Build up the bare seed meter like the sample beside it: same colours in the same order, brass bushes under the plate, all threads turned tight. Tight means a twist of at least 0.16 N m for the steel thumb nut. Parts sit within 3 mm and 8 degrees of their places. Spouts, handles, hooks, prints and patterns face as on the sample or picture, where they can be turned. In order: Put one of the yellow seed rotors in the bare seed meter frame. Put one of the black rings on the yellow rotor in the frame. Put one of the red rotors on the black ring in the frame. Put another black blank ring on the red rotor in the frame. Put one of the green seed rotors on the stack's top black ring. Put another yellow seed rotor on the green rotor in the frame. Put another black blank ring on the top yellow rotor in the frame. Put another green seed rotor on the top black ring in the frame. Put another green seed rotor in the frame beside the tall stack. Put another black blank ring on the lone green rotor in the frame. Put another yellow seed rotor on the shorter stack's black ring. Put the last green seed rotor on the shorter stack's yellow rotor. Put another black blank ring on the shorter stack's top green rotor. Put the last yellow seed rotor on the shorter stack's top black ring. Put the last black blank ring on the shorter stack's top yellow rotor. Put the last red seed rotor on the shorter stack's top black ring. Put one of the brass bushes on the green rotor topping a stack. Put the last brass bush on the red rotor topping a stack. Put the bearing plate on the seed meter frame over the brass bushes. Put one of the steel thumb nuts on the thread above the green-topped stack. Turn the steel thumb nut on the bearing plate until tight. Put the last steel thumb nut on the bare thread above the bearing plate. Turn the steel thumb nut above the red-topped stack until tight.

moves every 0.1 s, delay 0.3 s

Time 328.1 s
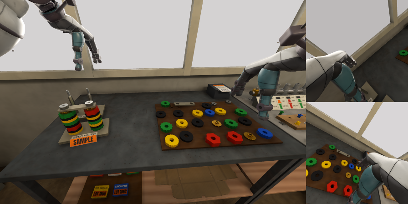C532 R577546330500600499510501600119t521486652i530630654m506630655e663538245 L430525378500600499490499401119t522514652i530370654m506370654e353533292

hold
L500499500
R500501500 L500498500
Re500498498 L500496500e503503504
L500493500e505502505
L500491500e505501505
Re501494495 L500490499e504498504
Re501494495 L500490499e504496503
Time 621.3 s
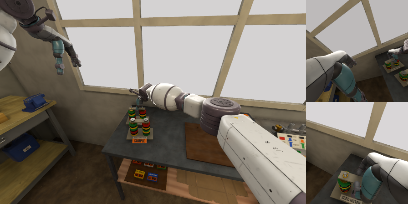C532 R467631441464593493508511599012t524534634i527577636m509556579e560562331 L400532387500600500507500400119t522514652i530370654m506370654e348552293

Rt503519491i502484492
R500500500t502510496i501491497
Rt499500500i500499500
Rt500499500i500501500
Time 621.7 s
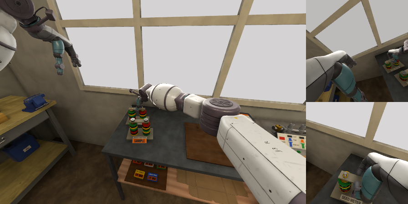C532 R467632441464593493508511599012t524534634i527577636m509556579e559562331 L400532387500600500507500400119t522514652i530370654m506370654e348552293

Rt500499500
Rt500498500i500502500
Rt500498500i500502500
Rt500494500i500505500m500500501
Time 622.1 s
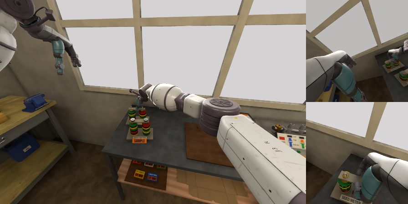C532 R467631441464593493508511599012t524534635i527577636m509556579e559562331 L400532387500600500507500400119t522514652i530370654m506370654e348552293

Rt500495499i499508499m500499506
Rt500498499i499506499m500500507
Rt500502499i499503499m500500507
Ri499501500m500500507
Ri499500500m500499506
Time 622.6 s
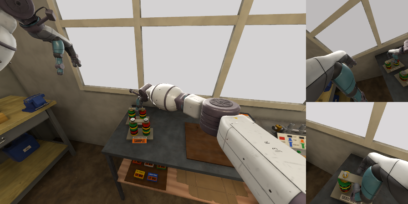C532 R467632441464593492508511599021t524528634i527584636m509555582e559562331 L400532387500600500507500400119t522514652i530370654m506370654e348552293

Rm500499505
hold
hold
R500491500
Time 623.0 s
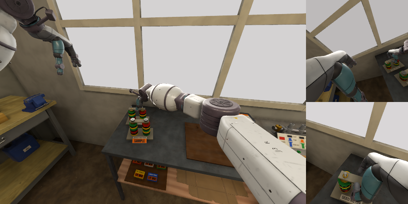C532 R467632441464593493508511599019t524530633i525586635m509555591e559562331 L400532387500600500507500400119t522514652i530370654m506370654e348552293

R502482500
R512472498
R525472494500500499500t500498500i500502500
R541481491500501498500e543484496
R551493489500501497500e549488493
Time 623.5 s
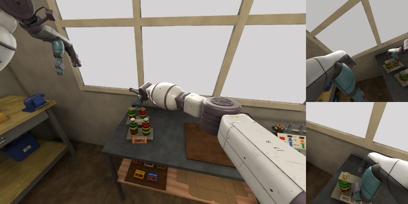C532 R467628441464593493508511599019t524531633i525586635m509555592e560561331 L400532387500600500507500400119t522514652i530370654m506370654e348552293

R557504488500501497500e551495490
R557506489500501497500e549498487
R557507489500501497500e546498486
R556509488499501497500e543499485
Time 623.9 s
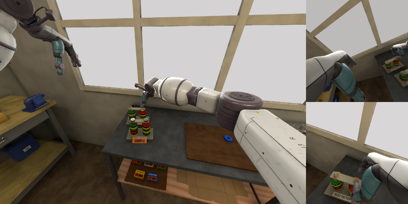C532 R481621438467594494509510599021t524529633i525587635m509555592e576555330 L400532387500600500507500400119t522514652i530370654m506370654e348552293

R555510488499501497500e542500484
R555509489500501497500e540500482
R556511489500502497500e538500481
R556511488500502497500e537500480
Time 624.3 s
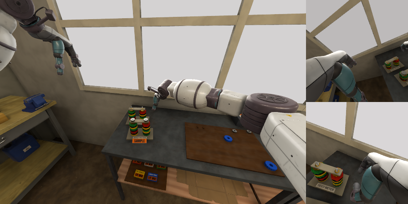C532 R504624433470595495511509599022t524529633i525587635m509555592e595554324 L400532387500600500507500400119t522514652i530370654m506370654e348552293

R555512488500501496500e535501480
R555512488500501496500e533501480
R555510489500501497500e532500479
R556511489499502497500e530500478
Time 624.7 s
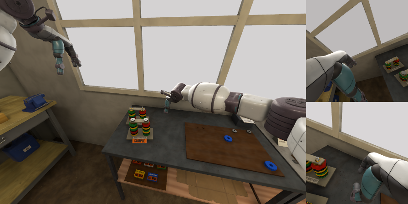C532 R527628429474597496514508599022t524529633i525587635m509555592e611555316 L400532387500600500507500400119t522514652i530370654m506370654e348552293

R556512488499502497500e529501478
R555511489500502497500e528501477
R555511488500501497500e527501476
R555511489500501496500e525501476
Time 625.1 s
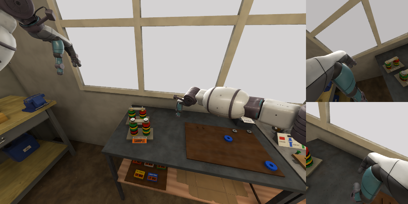C532 R549632424479598497516507598022t524529633i525587635m509555592e624555307 L400532387500600500507500400119t522514652i530370654m506370654e348552293

R555511489500501496500e523501476
R555513488500502497500e522502477
R555512488500502497500e521501476
R555512488500502497500e519501477
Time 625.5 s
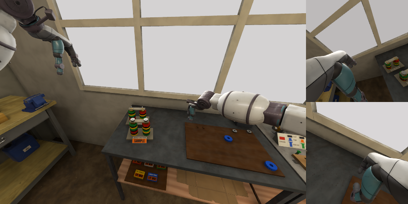C532 R569636420482598497518506598022t524529633i525587635m509555592e635555298 L400532387500600500507500400119t522514652i530370654m506370654e348552293

R555511489501501497500e518501478
R556511489501501496500e517501478
R556512488500502496500e516502479
R555511489500502497500e514501480
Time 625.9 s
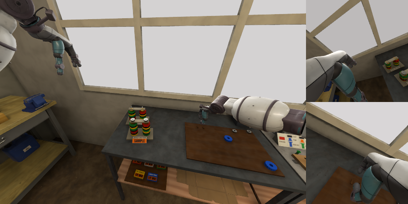C532 R594642414487599498521505598022t524529633i525587635m509555592e644556288 L400532387500600500507500400119t522514652i530370654m506370654e348552293

R555512489500502497500e512502481
R556511489500501496500e511502482
R555511488500501496500e510502483
R554512488500502497500e509503485
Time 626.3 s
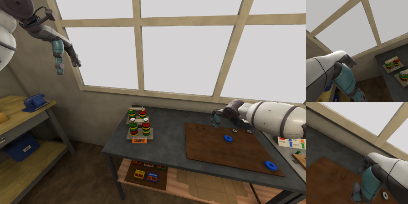C532 R617646410492600499523503597022t524529633i525587635m509555592e650556280 L400532387500600500507500400119t522514652i530370654m506370654e348552293

R550510490501502497500e508502486
R545509491e506502489
R533508493501501498500
R521504495500501498500
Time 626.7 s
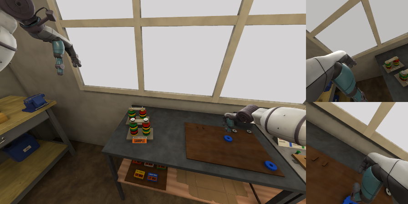C532 R639651405497600499525502597022t524529633i525587635m509555593e654558273 L400532387500600500507500400119t522514652i530370654m506370654e348552293

R509503497
R504501499
hold
hold
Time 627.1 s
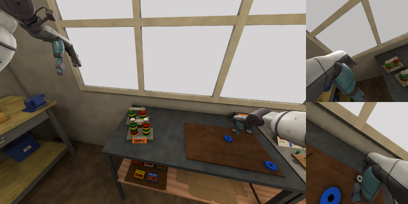C532 R654654402499600500526500596022t524529633i525588635m509555593e656558270 L400532387500600500507500400119t522514652i530370654m506370654e348552293

hold
R506505506
R511511511
R514515513
R512515511
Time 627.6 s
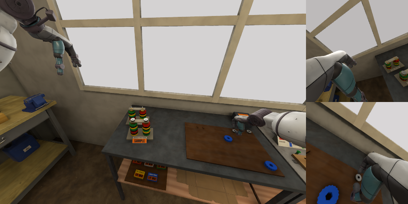C532 R655654402500600500527500596022t524529633i525588635m509555592e656559269 L400532387500600500507500400119t522514652i530370654m506370654e348552293

R508515507501500500500
R504514503
hold
R500503500
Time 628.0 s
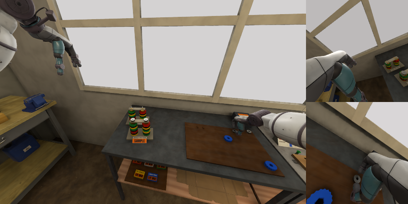C532 R660659406500600499526501596022t524529633i525588635m509555593e653562274 L400532387500600500507500400119t522514652i530370654m506370654e348552293

hold
Rt500502500i500498500
Rt500505500i501495500
hold
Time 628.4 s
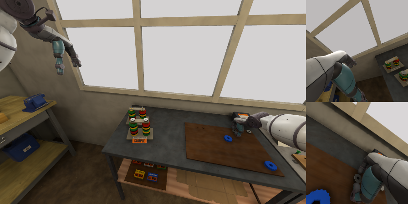C532 R661663407500600500527500596022t524529633i525587635m509555593e651564276 L400532387500600500507500400119t522514652i530370654m506370654e348552293

Ri501495500
Rt500502500i500495500
Rt500497500i499500500
Rt500500499i500497499m500500499
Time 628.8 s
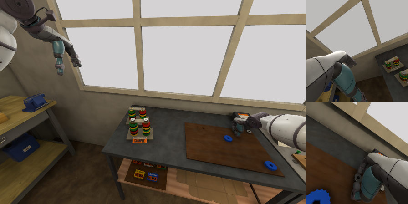C532 R661663407500600500527500596016t524533633i526583635m509555593e651564276 L400532387500600500507500400119t522514652i530370654m506370654e348552293

Rt501505497i501495497m500499496
Rt501509497i502492496
Ri501493497m500500496
Ri501492498m500500496
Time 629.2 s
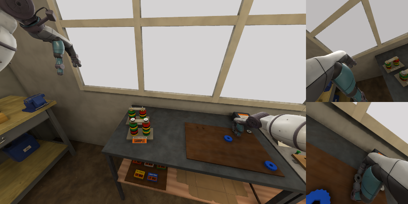C532 R661663407500600500527500596015t524532633i526581635m509555592e652564276 L400532387500600500507500400119t522514652i530370654m506370654e348552293

Rm500500496
Rm500500496
Rm500500496
R500497500
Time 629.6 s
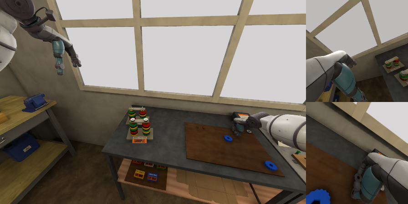C532 R661663407500600500527500596012t525534632i526580634m509554587e651564276 L400532387500600500507500400119t522514652i530370654m506370654e348552293

R500490500m500500496
R499479500e505488496
R498467500500499500500e507482494
R486462502500497500500t500506498m500502498
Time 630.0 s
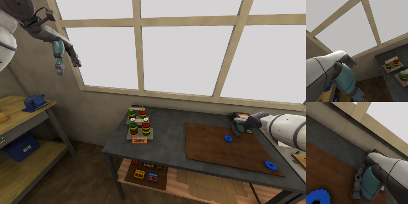C532 R661663407500600500527500596012t525535633i526580635m509554582e652564276 L400532387500600500507500400119t522514652i530370654m506370654e348552293

R470464506500495500500
R453474509499494500500t501507497i502491496
R445483511499494500500e494492511
R442489511499494500500e492493514
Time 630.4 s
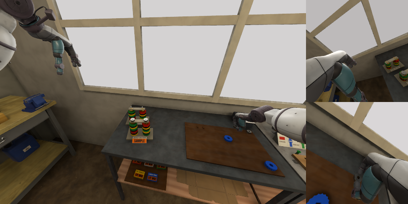C532 R657649408500600501524499597012t524535633i526580635m509555579e654558273 L400532387500600500507500400119t522514652i530370654m506370654e348552293

R443491511500494500500e491495514
R442491511500494500500e489497517
R442491511500494501500e487496518
R442491511500493501500e486497520
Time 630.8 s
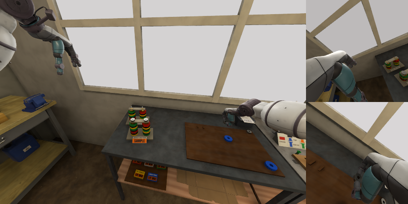C532 R636643412500600500516500599012t524535633i527580635m509556578e652555276 L400532387500600500507500400119t522514652i530370654m506370654e348552293

R443490512500493501500e485497520
R442491511500494500500e483498522
R442490511500494500500e482497523
R442491511500494500500e480497523
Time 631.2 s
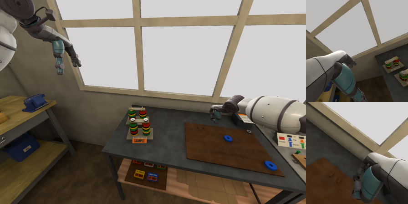C532 R612639417500600500507500600012t524535633i527580635m509556578e647554284 L400532387500600500507500400119t522514652i530370654m506370654e348552293

R442492510500494500500e478498524
R443490511500494500500e477497524
R443490511500494500500e475497525
R442493511500494500500e474499525
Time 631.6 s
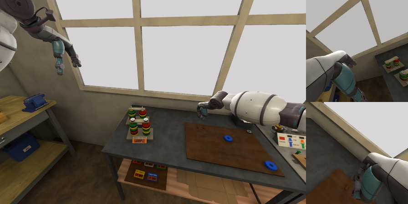C532 R589636421500600500498500600012t524535633i527580635m509556578e640552293 L400532387500600500507500400119t522514652i530370654m506370654e348552293

R442489512500494501500e472497524
R443490511500494501500e470498524
R443491510500494500500e469498523
R442492510500494500500e467499524
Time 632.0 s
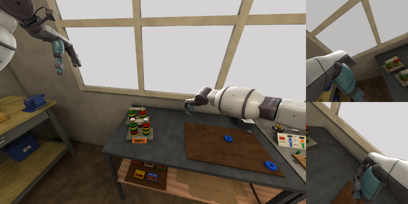C532 R566632425500600500490500600012t524535633i527580635m509556578e630551303 L400532387500600500507500400119t522514652i530370654m506370654e348552293

R442492511500493500500e465499523
R442490512501494500500e463498522
R442489511501494500500e462497521
R442491510500494500500e460499520
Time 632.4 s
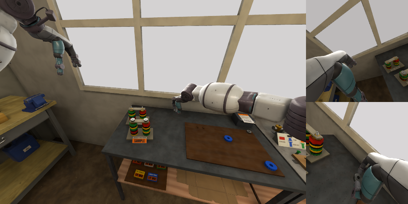C532 R545629429500600499483501599012t524535633i527580635m509556578e618551313 L400532387500600500507500400119t522514652i530370654m506370654e348552293

R443492510500494500500e458500519
R442491511501494500500e456500518
R442494511501494500500e454501516
R442496511501494500500e451503516
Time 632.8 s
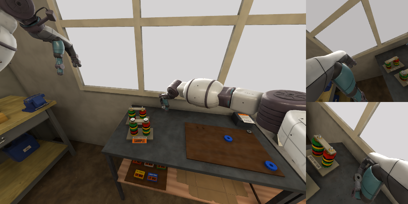C532 R519625434500600499473501596012t524535633i527580635m509556578e602550321 L400532387500600500507500400119t522514652i530370654m506370654e348552293

R442496511501494500500e449503513
R442497511500494500500e446505511
R442500510500494500500e443507509
R444501510501494500500e443508507
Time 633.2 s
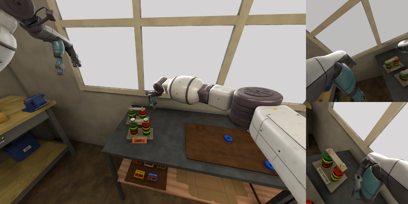C532 R496622439500600500465500594012t524535633i527580635m509556578e583550328 L400532387500600500507500400119t522514652i530370654m506370654e348552293

R447501510501494500500e443508503
R459503508501496501500e452508501
R473507505501497500500e466507499
R487505503
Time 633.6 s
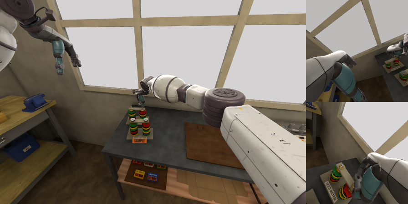C532 R473622443500600499457501590012t524535633i527580635m509556578e560553332 L400532387500600500507500400119t522514652i530370654m506370654e348552293

R495503502
hold
hold
hold
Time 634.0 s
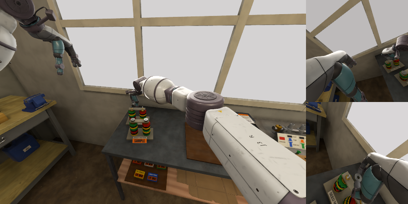C532 R462624445500600500454501589012t524535633i527580635m509556578e545556332 L400532387500600500507500400119t522514652i530370654m506370654e348552293

R499500499
hold
hold
hold
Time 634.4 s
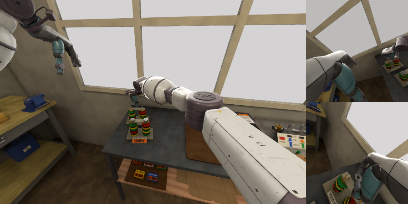C532 R462624445500600500454500589012t524535633i527580635m509556578e544556332 L400532387500600500507500400119t522514652i530370654m506370654e348552293

R493500496
R485500492
R482502490
R486505492
R493507495
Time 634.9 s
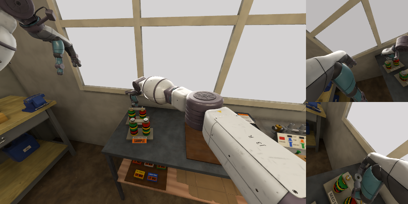C532 R460624444500600500454500589012t524535633i527580635m509556578e544556332 L400532387500600500507500400119t522514652i530370654m506370654e348552293

R498508499
R501508501
R501509500
hold
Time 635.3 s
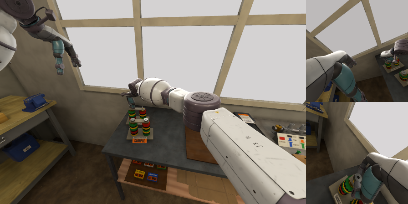C532 R456626441500600500454500589012t524535633i527580635m509556578e542556332 L400532387500600500507500400119t522514652i530370654m506370654e348552293

hold
R500505501
Rt502507498i501490496
hold
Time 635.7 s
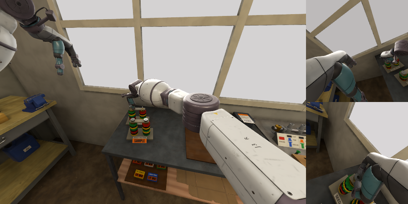C532 R456628442500600500454500589012t524536632i527580634m509556578e542558332 L400532387500600500507500400119t522514652i530370654m506370654e348552294

R500500500500503500500
R500500500500508500500e500502500
R500500500500514500500
R500500499500518500500e497501499
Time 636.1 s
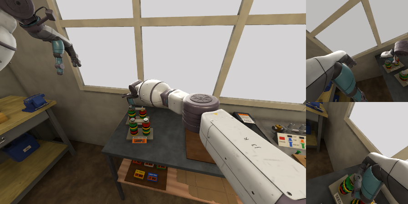C532 R456629442500600500454500589012t525535633i526579634m509556578e541558332 L400532387500600500507500400119t522514652i530370654m506370654e348552293

R500500499501520500500e495503499
R500500499501520500500
R500500499500520500500
R500500499500520500500
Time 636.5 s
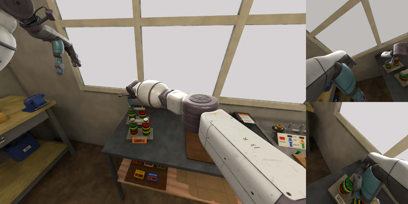C532 R456629441500600500473500596012t525535633i526579634m509556578e541558332 L400532387500600500507500400119t522514652i530370654m506370654e348552293

R500500499500516499500t501504499i501495499
Rt499500500i500499500
R499500500t500499500i500501500
R500500500500500500500
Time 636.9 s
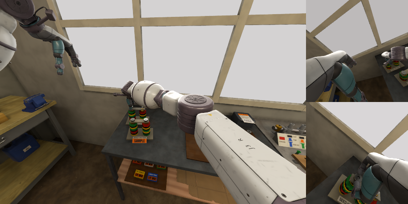C532 R456629441499600500500500600012t525535633i526579634m509556578e537559331 L400532387500600500507500400119t522514652i530370654m506370654e348552293

Rt501499499i500501499
Rt501498500
Rt500496500i499503499
Rt500496500
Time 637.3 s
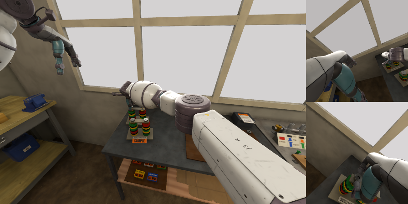C532 R456629441500600500504500600014t525534633i526581635m509556578e534558331 L400532387500600500507500400119t522514652i530370654m506370654e348552293

Rt500498500i500503500m500500501
Ri500502501m500499506
Rt500501500m500499507
Rt499501501m500500507
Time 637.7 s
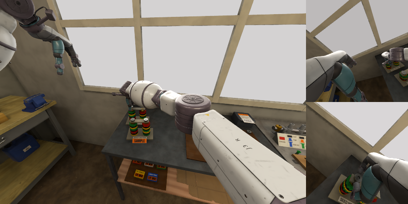C532 R456629441500600500504500600019t525530633i526584634m509556578e534558331 L400532387500600500507500400119t522514652i530370654m506370654e348552293

Rm500500507
Rm500500507
Rm500499506
hold
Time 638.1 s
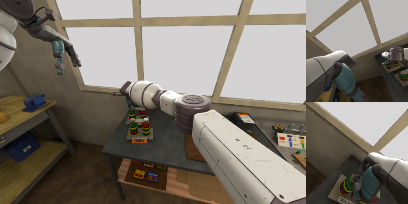C532 R456629441500600500504500600019t525531633i526585635m509555586e534558331 L400532387500600500507500400119t522514652i530370654m506370654e348552293

R502500498
R505500494
R509500491
R511500489
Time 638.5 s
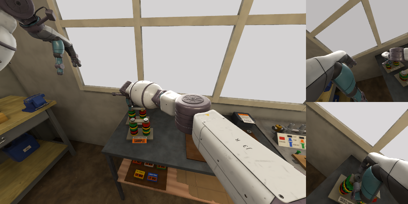C532 R456629441500600500504500600018t524531634i526585635m509554593e534558331 L400532387500600500507500400119t522514652i530370654m506370654e348552293

R510500500e512509500
R505500519e483512497
R499501524e468508495
R491500511
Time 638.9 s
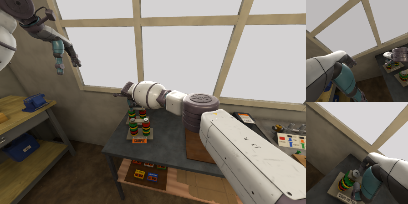C532 R459629438500600500504500600020t524531634i525588635m509554593e541558332 L400532387500600500507500400119t522514652i530370654m506370654e348552293

R485501498
R481501496t503501499
R480500502t504501499
R481500509t504502499
